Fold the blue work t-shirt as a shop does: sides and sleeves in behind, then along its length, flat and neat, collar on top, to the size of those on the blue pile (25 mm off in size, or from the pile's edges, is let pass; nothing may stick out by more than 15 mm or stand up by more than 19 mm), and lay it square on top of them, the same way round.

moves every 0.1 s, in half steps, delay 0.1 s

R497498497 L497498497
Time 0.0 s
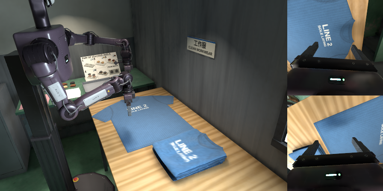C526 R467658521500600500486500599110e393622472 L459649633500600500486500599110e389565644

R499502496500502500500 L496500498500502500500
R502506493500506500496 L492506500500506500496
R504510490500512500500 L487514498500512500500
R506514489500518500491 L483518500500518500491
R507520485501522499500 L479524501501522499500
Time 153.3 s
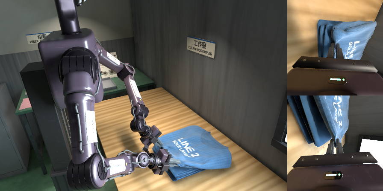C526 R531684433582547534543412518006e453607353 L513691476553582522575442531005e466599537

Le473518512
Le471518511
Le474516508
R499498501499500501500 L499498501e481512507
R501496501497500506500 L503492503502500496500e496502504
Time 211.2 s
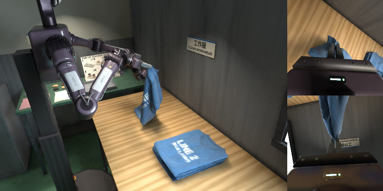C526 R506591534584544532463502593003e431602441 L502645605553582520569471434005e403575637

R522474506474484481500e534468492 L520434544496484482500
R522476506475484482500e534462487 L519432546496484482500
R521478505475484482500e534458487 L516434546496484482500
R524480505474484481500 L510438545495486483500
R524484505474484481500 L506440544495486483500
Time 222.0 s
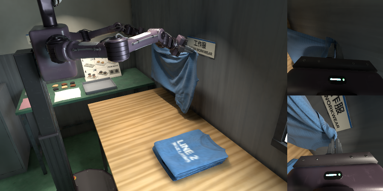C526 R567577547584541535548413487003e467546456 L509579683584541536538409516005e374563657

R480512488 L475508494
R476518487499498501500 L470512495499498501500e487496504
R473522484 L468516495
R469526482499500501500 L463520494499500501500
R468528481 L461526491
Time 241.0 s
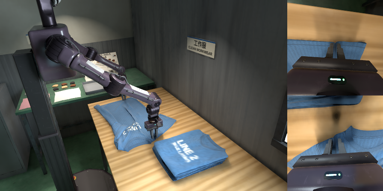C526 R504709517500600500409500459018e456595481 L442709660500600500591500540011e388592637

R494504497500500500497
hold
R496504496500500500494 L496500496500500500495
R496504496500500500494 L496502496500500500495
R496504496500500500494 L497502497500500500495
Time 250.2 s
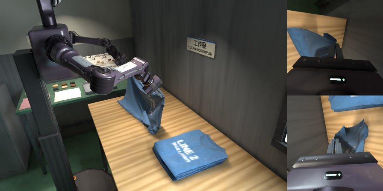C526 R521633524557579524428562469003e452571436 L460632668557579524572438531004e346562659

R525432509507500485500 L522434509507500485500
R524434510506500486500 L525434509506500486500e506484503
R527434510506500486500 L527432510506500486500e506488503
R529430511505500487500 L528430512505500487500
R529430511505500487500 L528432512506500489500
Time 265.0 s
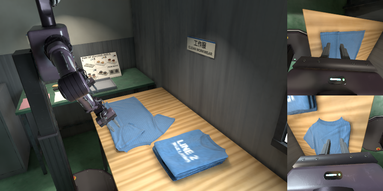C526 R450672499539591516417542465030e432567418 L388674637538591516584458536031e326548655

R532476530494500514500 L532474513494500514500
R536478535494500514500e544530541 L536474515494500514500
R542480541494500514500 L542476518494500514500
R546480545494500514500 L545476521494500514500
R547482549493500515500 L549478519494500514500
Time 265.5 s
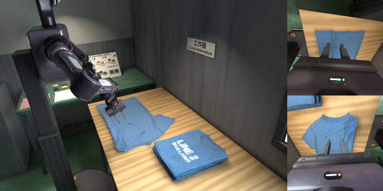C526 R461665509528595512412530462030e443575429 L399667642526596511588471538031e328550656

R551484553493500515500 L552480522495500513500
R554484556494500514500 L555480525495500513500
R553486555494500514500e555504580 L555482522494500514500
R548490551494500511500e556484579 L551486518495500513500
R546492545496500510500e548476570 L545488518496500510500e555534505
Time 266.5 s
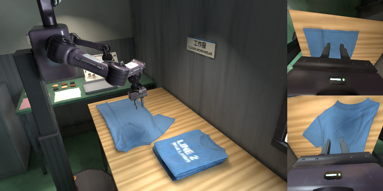C526 R485660533508600503408508461030e465574462 L424660653508600503592491539031e349567659

hold
hold
hold
B502500500
B508500500
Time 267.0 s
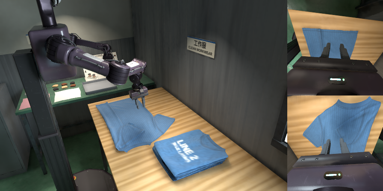C526 R486660534508600503408509461030e465573462 L425660653508600503592491539031e350567659

B518500500
B528500500
B535500500
B539500500
B540500500
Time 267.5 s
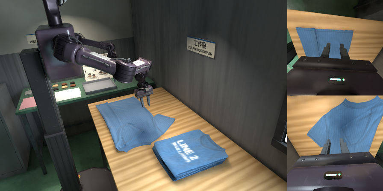C526 R499660539508600503408509461030e480574468 L438660658508600503592491539031e365568665

L493496496 B537500500
R492494494 L490496496500500500500 B531500500
B523500500
B514500500
hold
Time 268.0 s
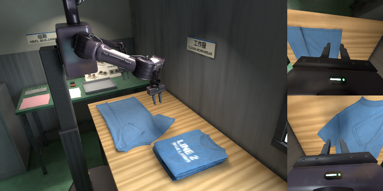C526 R515660546508600503408509461030e494573473 L454660665507600503592492539031e378567671

L496496496
hold
hold
hold
hold
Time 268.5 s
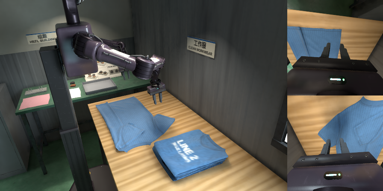C526 R514660546508600503408509461030e494573474 L453660664508600503592492539031e378567670

hold
hold
hold
hold
R499502499 L499500499
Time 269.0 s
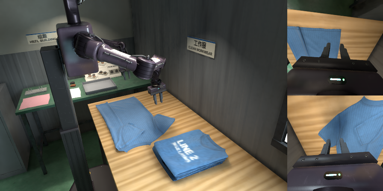C526 R515660546508600503408509461030e494573474 L454660664508600503592492539031e378567670

R500510497e501512504 L500510497e507516499
R500524497e501526504 L500524497e506530500
R499538499e501538504 L500536497e506542500
R499546499e500546506 L499546499e506546500
R499552499e498548504 L497552497e507550499
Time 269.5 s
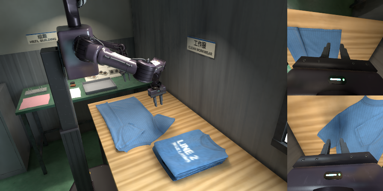C526 R515667546508600503408509461030e494581474 L454667665508600503592492539031e379575670

R497546497e498544504 L497544497e507546499
R497538497e500540503 L499536499e506542500
R497534497e501538504 L499534499e506542500
R499538496e501540504 L497538497e506544500
R500540497e501542504 L500538497e506544500
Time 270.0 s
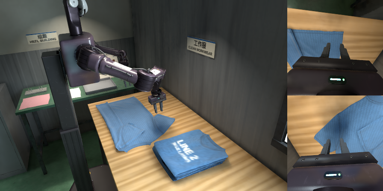C526 R515679546508600503408509461030e494593474 L454679665508600503592492539031e379587670

R499542499e501544504 L500540497e506546500
R499538499e501542504 L499538499e504546499
R499532499e501538501 L497530497e503542500
R497518497e501528501 L497518497e503530500
hold
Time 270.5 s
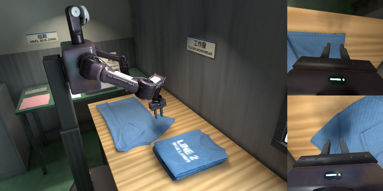C526 R515689546508600503408509461030e494602474 L454689665508600503592492539031e379596670

R500498497
hold
hold
hold
R506502506 L501502499
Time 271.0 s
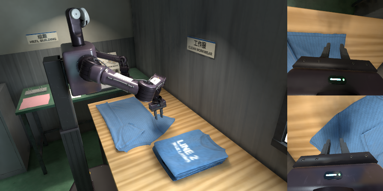C526 R515690546508600503408509461030e494603474 L454690665508600503592492539031e379597670

R515502516499500501500e511492529 L506504500499500501500
R526504527500500503500e516486546 L508508503500500503500
R535506533500500503500e514490553 L511512506500500503500
R537510536498500504500 L511516506498500504500
R539512538498500504500 L511518506498500504500
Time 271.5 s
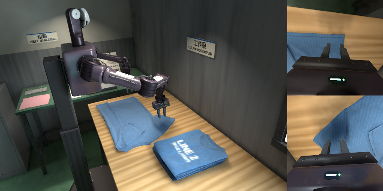C526 R523692554505600502408506461030e497601485 L456693666505600502592495539031e383600670

R535514536 L510518504498500504500
R530516532500500503500 L508518503498500504500
R528518526498500504500 L508518503498500504500
R525520523497500503500 L507520502498500504500
R521520519499500501500 L504522502
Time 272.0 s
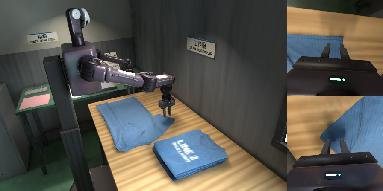C526 R532697563501600500408501461030e497603502 L459699668501600500592500539031e389604668

R518522516500500503500 L504522502
R514526512 L501522501
R513528510 L503522500
R510528507 L501520499
R506526506 L501520499
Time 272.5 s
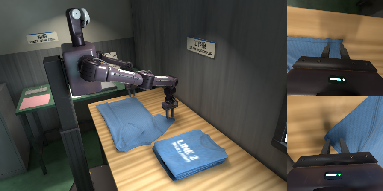C526 R536705567499600500408499461030e493605515 L460706669500600500592500539031e392607667

R501522501 L499516499
R499514499 L499508499
R497506497 L500502497
hold
hold
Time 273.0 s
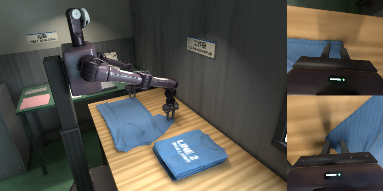C526 R537709568500600500408500461030e491607520 L461709669500600500592500539031e393608666

hold
hold
hold
R493496493
hold
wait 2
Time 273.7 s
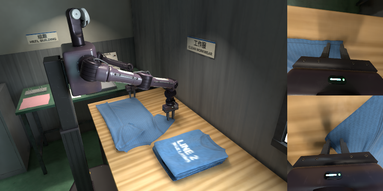C526 R537709568500600500408500461030e491607518 L461709669500600500592500539031e393608666

L497498497
hold
R496500496
R496504496 L500500497
R496504496 L500502497
R496504496
R496506496 L497500497
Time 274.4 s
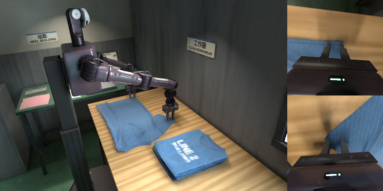C526 R537709568500600500408500461030e491608519 L461709668501600500592500539031e393609666

hold
L500502497
R496504496 L501502499
hold
hold
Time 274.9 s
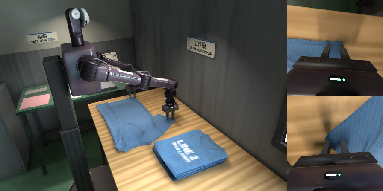C526 R537709568500600500408500461030e490608520 L461709668500600500592500539031e393609666

L499502499
hold
hold
R496502496
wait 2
R494504494500500500492 L497502497500500500490
R492504494 L496502496500500500490
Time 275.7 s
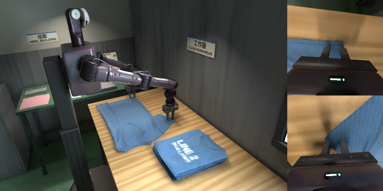C526 R537709568500600500408500461030e491608519 L460709668500600500592500539031e393609666

R490504493500500500490 L493502496500500500490
R489504491 L492502494
R486504491500500500490 L490502493500500500490
R486504491500500500490 L489504494
R489504491499500501493 L490504496500500500494
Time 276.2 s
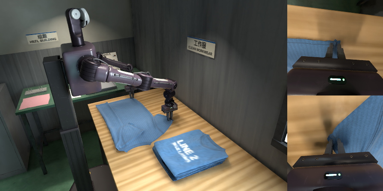C526 R535709567501600500408501461010e492608515 L459709668500600500592500539013e392608666

R489504491499500501495 L489502494501500501494
R489506491 L490504496500500500495
L493504496
R493504493
hold
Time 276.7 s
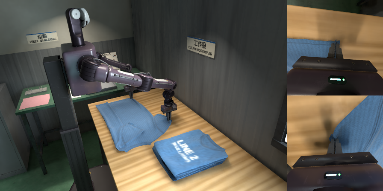C526 R534709567500600500408500461002e492608514 L458709667501600500592499539003e390608667

R494506494
L496506496
hold
hold
R494506494500498500497
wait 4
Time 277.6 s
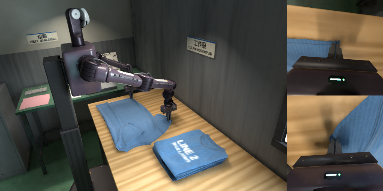C526 R534709567501600500408501460002e493608513 L458709667501600500592499539003e390608667

hold
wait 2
Re490518510
Re486528505
Re484532504
Re484530504
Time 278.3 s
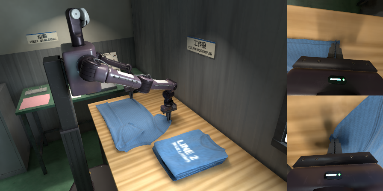C526 R534709567501600500408501460002e491611513 L458709667501600500592499539003e390608667

Re486524505
Re486524505
Re484526504
Re484526504
R496506496e483526505
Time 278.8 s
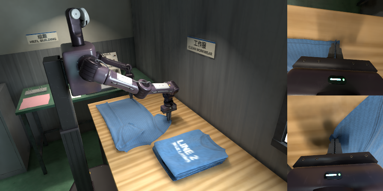C526 R534709567501600500408501460002e487619511 L458709667501600500592499539003e390608667

Re482526504
Re480526502
Re479526504
Re477526502
Re476528504
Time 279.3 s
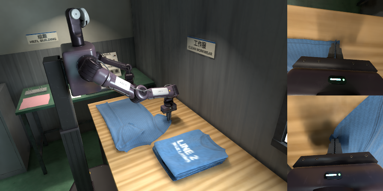C526 R534709567501600500408501460002e482627510 L458709667501600500592499539003e390608667

Re473528504
Re472528505
Re472526505
Re472526505
Re470524506
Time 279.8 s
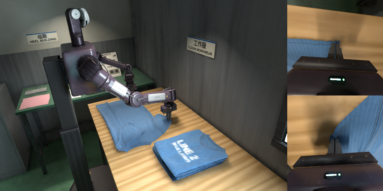C526 R534709567501600500408501460002e474634511 L458709667501600500592499539003e390608667

Re470522506
Re473518506
R496506496499502501500e476516507
R494504494e479512507 L496504496
R493496493 L494502497
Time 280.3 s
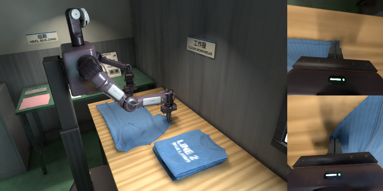C526 R534709567500600500408500461002e466640513 L458709667501600500592499539003e390608667

R493488493 L494500497501502501500
R492482494501500499500 L493496496503500500500
R490476496502500496500 L493494496502500496500
R489470494502500496500 L494490497503500494500
R486466491502500496500 L496488496503500494500
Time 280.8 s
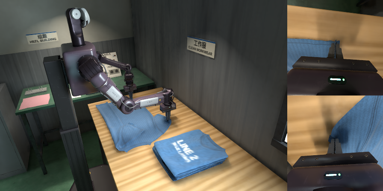C526 R532705566502600501408502461002e461643512 L457709667502600501592498539003e388607667

R486464491503502494500 L496486496503500494500
R483464491503500494500 L494486497503500494500
R479460490503500494500 L493488496502500493500
R478458488503500494500 L492488494503500492500
R475460488503500492500 L492486494503500492500
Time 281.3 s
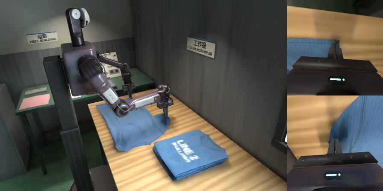C526 R527695564507600503408508461002e452647511 L456706666508600503592492539003e382604669

R472462485503500492500 L492486494503500492500
R472464485503500494500 L489488494504500493500
R472466485503500494500 L489488494504500493500
R469468485503500492500 L490488496503500492500
R466470485503500492500 L489488494503500492500
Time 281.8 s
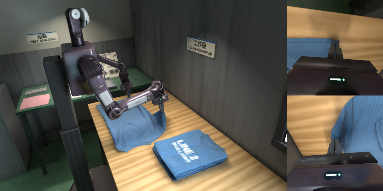C526 R520684560515599506409516461002e440651511 L453702665515599507591484538003e375600669

R465474484503500494500 L489490491503500492500
R465476484503500494500 L490490493503500492500
R465476484503500492500 L489492494504500493500
R464478482503500492500 L487492493504500493500
R462482481504500493500 L487492493503500492500
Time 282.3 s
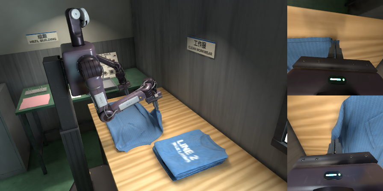C526 R510677556522597509411524462002e429653507 L450700664522597510589476538003e370595670

R462486481504500493500 L486492494503500492500
R461488482503500494500 L487494493503500492500
R461490482503500494500 L487496493503500492500
R461492482503500492500 L487496493504500493500
R462496481503500492500 L487496493504500493500
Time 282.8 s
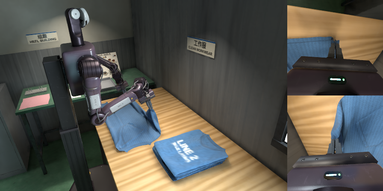C526 R499674552529595512413531463002e418653499 L447699663529595512587468537003e364591670

R461498479504500493500 L487496493503500492500
R461500479504500493500 L487496493503500492500
R461502482503500492500 L486498494503500492500
R462506481503500492500 L487500493503500492500
R464508482504500493500 L487500493504500493500
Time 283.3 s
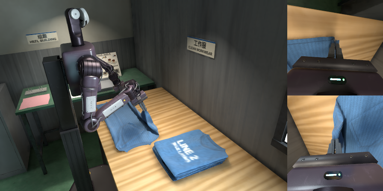C526 R489674547537592515415539464002e415651478 L443698661536592515585461536003e361586669

R462510484504500493500 L487500493504500493500
R462512484504500493500 L487502493503500492500
R464516485504498493500 L489502494503500492500
R462518489506498494500 L489502494503500492500
R466520488504500496500 L489504494503500492500
